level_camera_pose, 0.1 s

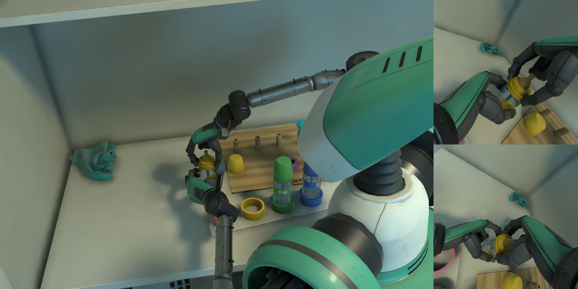R -80 761 997, 0 100 1, -96 0 27, 46, tips 15 15 124, 24 75 125, 6 77 125, -10 40 61, -21 40 55. L -81 814 1002, 26 33 91, 96 -1 -27, 44, tips 16 -15 124, 25 -73 125, 7 -75 125, -10 -43 56, -22 -42 51. Base. Camera 883, -4 57 82, 100 6 0
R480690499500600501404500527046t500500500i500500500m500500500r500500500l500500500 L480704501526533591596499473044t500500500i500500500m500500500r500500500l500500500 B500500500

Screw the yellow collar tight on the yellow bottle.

R479690500500600501421499562031t502523496i498488498m500487497r500500498l501499499 L479705500525534591596499473029t500456485i496525492m498522492
